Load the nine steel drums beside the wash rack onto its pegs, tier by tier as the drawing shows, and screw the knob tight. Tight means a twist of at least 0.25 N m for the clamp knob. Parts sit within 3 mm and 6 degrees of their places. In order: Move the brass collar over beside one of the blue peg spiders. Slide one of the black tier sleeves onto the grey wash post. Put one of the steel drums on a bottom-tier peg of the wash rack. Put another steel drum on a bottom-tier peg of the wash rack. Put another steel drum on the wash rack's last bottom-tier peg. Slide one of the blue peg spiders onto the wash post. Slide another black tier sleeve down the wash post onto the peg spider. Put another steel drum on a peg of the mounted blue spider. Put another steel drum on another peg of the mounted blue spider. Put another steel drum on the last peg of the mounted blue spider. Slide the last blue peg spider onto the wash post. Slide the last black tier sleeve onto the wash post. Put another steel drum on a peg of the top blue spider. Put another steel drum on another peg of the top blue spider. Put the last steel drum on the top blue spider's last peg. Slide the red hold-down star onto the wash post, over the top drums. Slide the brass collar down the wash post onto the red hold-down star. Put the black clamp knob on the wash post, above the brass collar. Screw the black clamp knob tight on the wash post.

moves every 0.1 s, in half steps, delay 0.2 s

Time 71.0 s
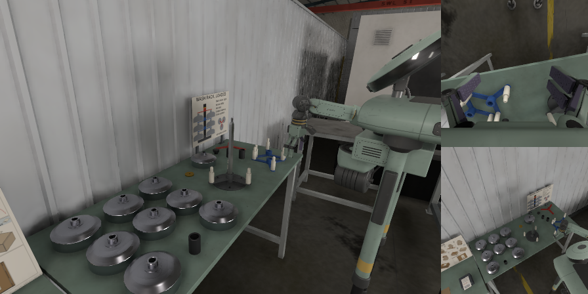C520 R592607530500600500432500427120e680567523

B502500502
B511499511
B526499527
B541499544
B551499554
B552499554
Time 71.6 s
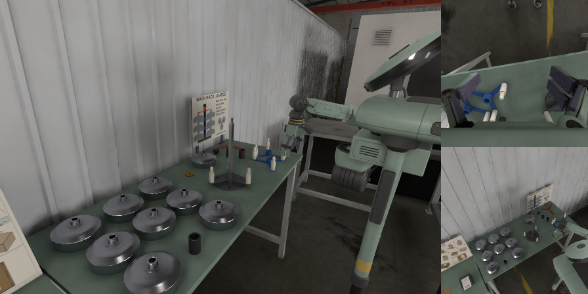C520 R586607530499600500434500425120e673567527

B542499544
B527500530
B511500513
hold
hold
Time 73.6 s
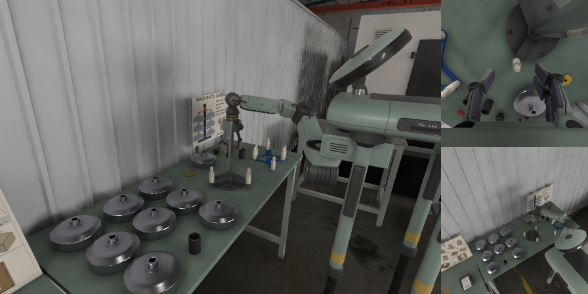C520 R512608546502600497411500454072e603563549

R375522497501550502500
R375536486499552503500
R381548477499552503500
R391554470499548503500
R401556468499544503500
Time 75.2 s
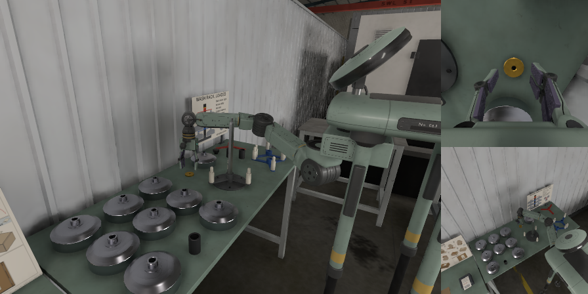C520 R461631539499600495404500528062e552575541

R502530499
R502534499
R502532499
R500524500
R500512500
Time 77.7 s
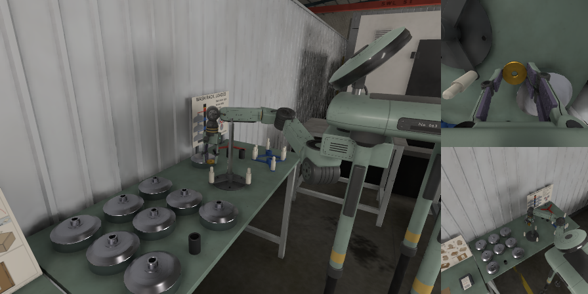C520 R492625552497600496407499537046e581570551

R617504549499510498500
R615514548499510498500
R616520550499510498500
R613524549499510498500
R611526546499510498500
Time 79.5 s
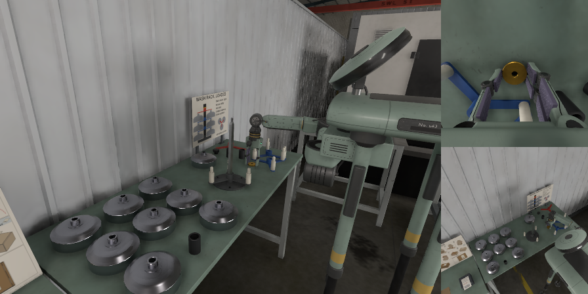C520 R548639575497600495414500552046e635580548

R498502501500500500516
hold
hold
R500500500
hold
hold
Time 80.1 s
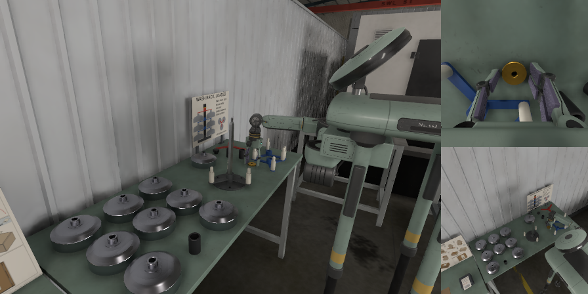C520 R547639575497600495415500552062e635581548

R500496500
R500486500
R500472500498506501494
R499458503497516502500
R498448504492532506500
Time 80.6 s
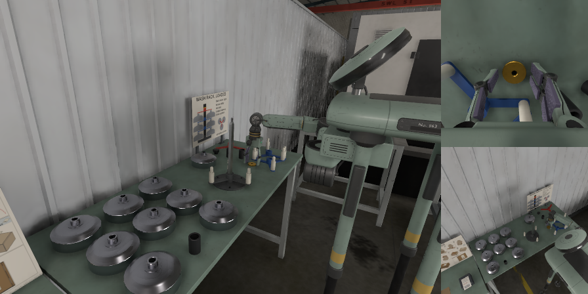C520 R547637575497600495415499552063e635580548

R493450507486556512500
R491460511484576516500
R489466512485584520500
R489468512490584524500
R488470515493584526500
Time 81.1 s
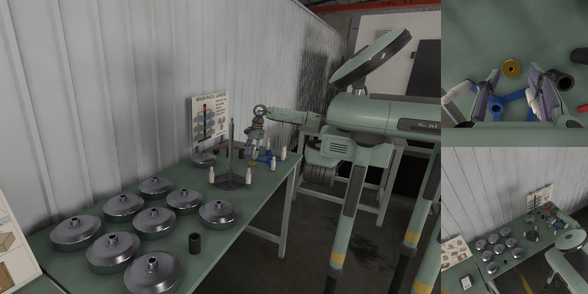C520 R546625577484598490448500585056e637576546

R487472516497586528500
R487476516500586529500
R486480519503584529500e542476459
R486482522507584529500e533490470
R484486523511584527500e520504487
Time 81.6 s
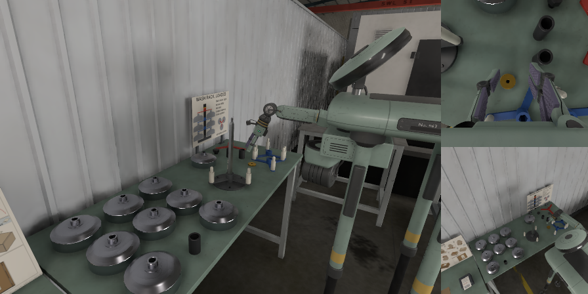C520 R543618581459590510523500597056e648572537

R482492527511580524500e499508506
R481496530513582520500e475498520
R483498528517582515500e448500537
R483500528518586509500e419504555
R482500531521588505500e386508567
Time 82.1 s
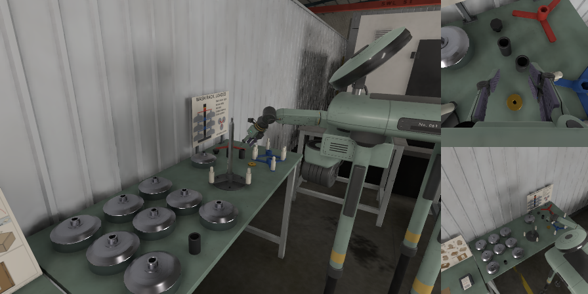C520 R538616588463578550583503555056e650571536

R484502530522586500500e364502563
R488512525521580495500e357494549
R491522518520566494500
R494526509513540494500
R499526503507518496500e455490504
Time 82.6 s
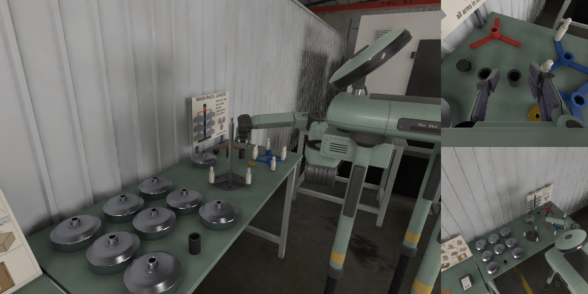C520 R534617596510566575599502484056e621572550

R501514502502506496500
R500504500
hold
hold
hold
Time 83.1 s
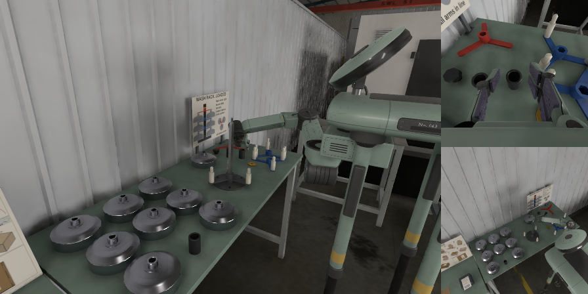C520 R534621596522562576596500471056e609570552

R501504504
R502510511
R505522518
R506530523
R504536517
R501538509
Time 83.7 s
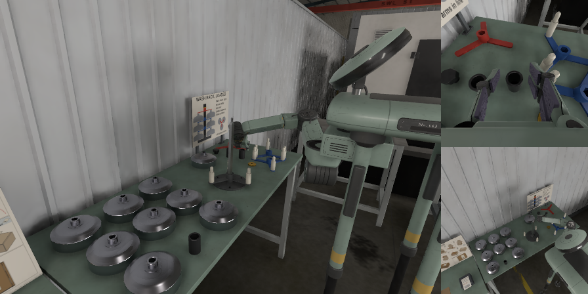C520 R534624599523562575596500471056e610572552

R501538502
R500538500
R499530498
R499520498
R500510500
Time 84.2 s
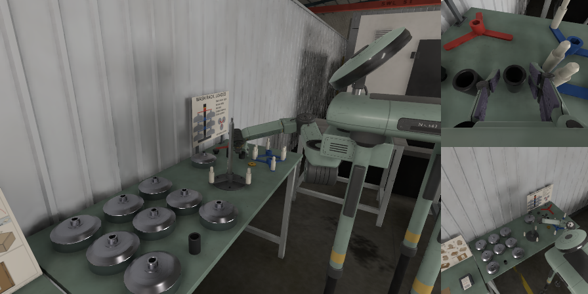C520 R535634601523562575596500471056e609577554

R501504502500500500468
hold
hold
hold
hold
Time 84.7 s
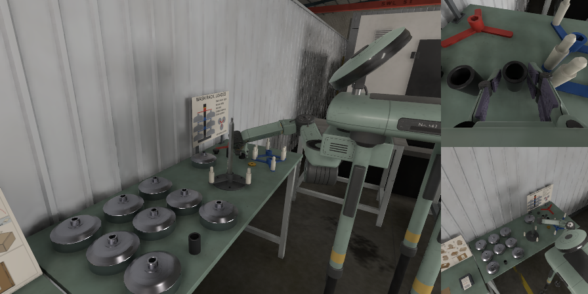C520 R535636601522562576596500472048e609578554

hold
hold
hold
R500498500
R499484498
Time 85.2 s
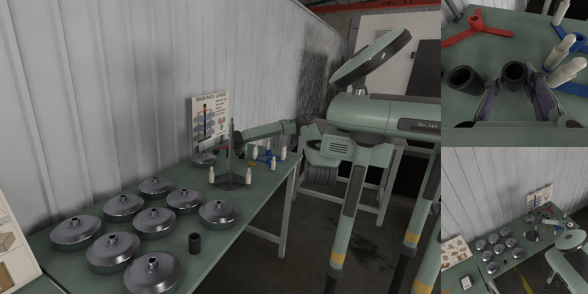C520 R535636601522562575596500472036e609578554

R499466496500496500500
R495444486500484500500
R492428474500472500500
R488426460500458500500e564468476
R484432451500448500500e578498479
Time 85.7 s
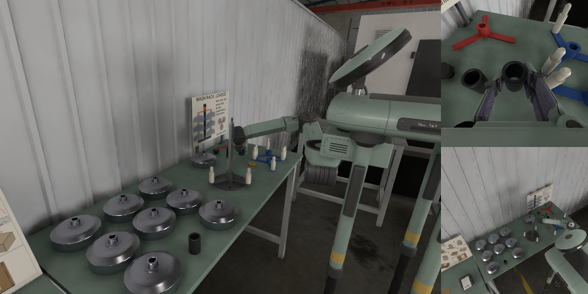C520 R534628599516562577598500479036e612574553

R483436446500444500500e584510477
R484436448498444501500e582504471
R483436449498444501500
R481438447501444502500
R482440445501444502500
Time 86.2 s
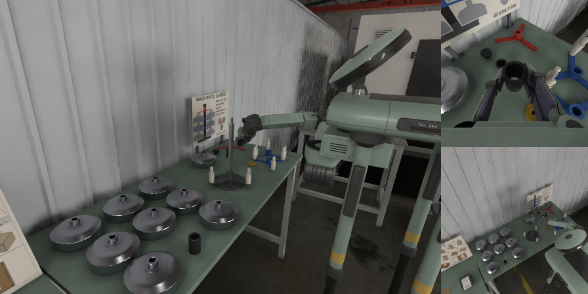C520 R530609585479562576596500527036e631571546

R482438445500442500500
R483436446498442501500
R482436445498442501500
R484436444498442501500e525522490
R484436444500442500500e511518498
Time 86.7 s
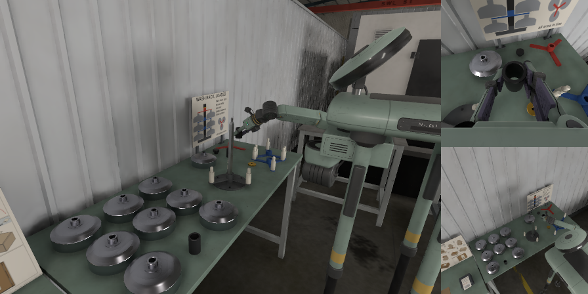C520 R525593571444562555571500571036e647575540

R484434444499440503500e495528511
R484436444498440501500e476534526
R484436444498442501500
R482436442498442501500
R482438442500442500500
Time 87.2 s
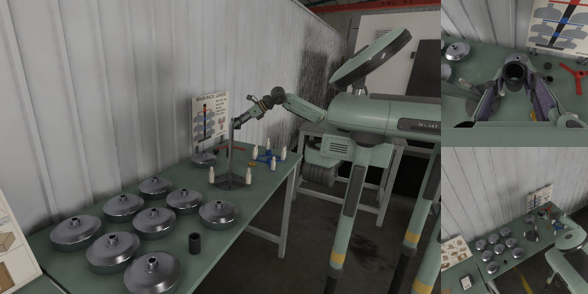C520 R522576556424562520525500597036e648581541

R485436442500440500500
R487436441498440501500
R485438442498444501500
R484450441500452500500
R484464441499466498500
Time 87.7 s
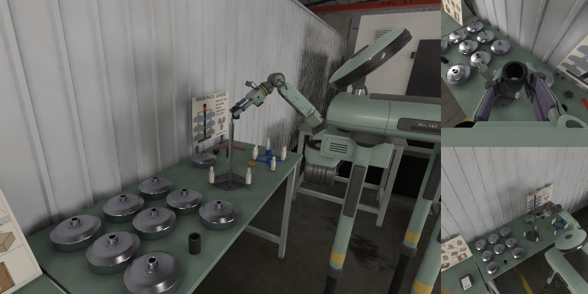C520 R518559540424561479473500596036e632584550

R484480436499480498500
R485494438500490500500
R487502446
R490502461
R494500480498500501500
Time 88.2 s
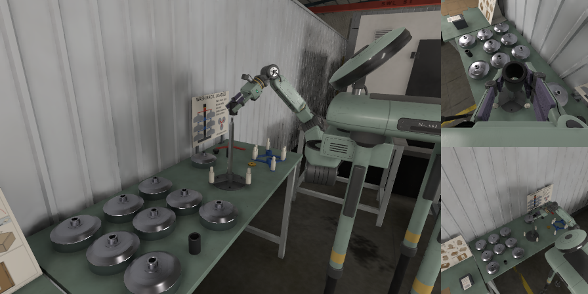C520 R514552526431562463452500588036e619579553

R498500494
hold
hold
hold
R497510499
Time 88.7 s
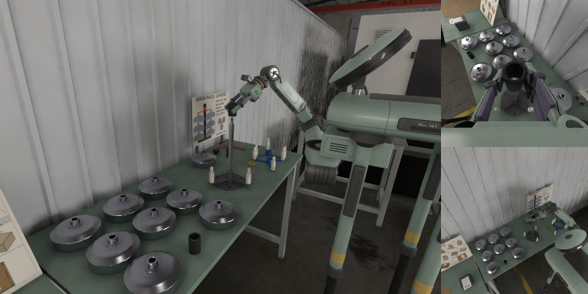C520 R513552520431561462452500588036e619579553

R497520499
R497528499
R500532500
R500534500
R500536500502500499500
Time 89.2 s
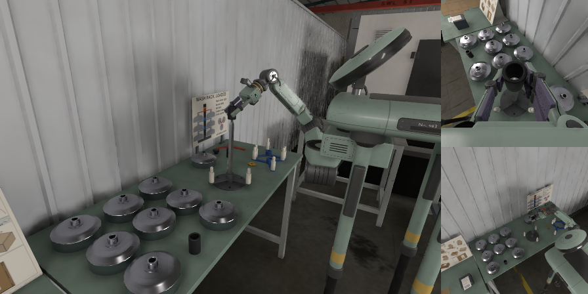C520 R513557520431561462452500588036e619581553

R500540500
R501544502
R500558500
R500570500
R500578500
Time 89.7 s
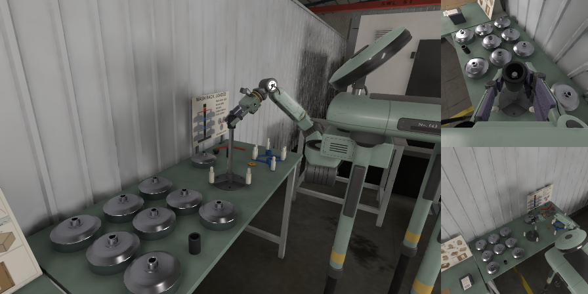C520 R513568520431562463452500588036e622588554

R500580500
R502580499
R502580499
R500580500
R500580500
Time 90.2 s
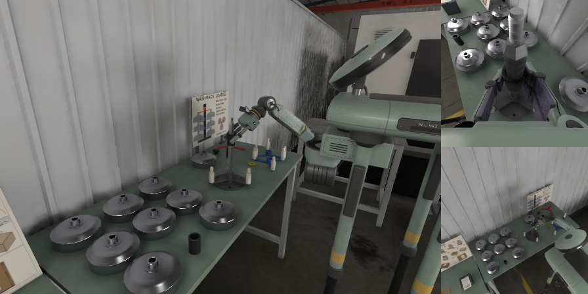C520 R513589520431561462452500588036e627603553

R500580500
R500580500
R502580499
R502572499
R500558500e519532485
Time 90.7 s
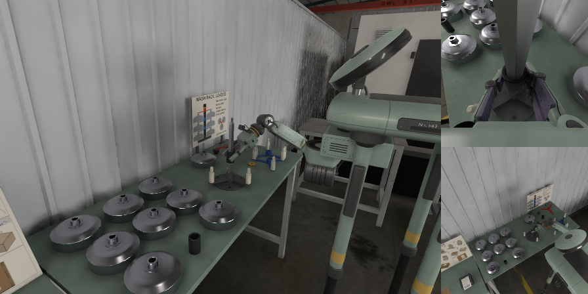C520 R513611520431561462452500588036e632619550

R500542500
R500528500
R502522499
hold
hold
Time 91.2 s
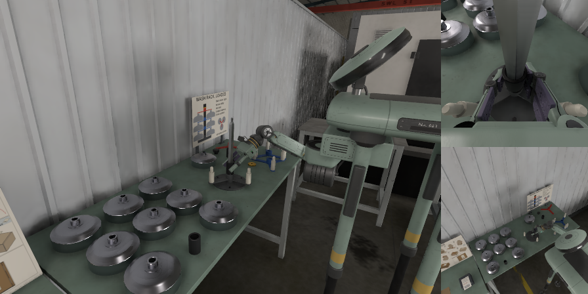C520 R513623520431561462452500588036e635627546

R500504500
hold
R500500500500500500500
hold
hold
hold
R500500500500500500520
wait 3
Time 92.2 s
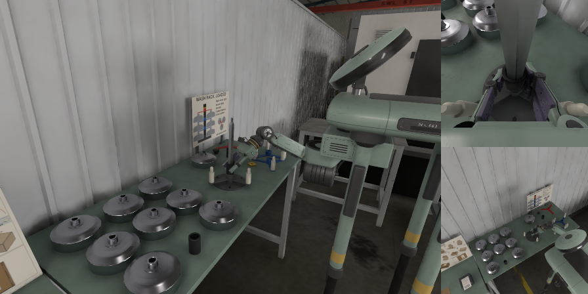C520 R513624520430561463452500588037e636628546

hold
hold
hold
R508494504
R518486509
R538470520
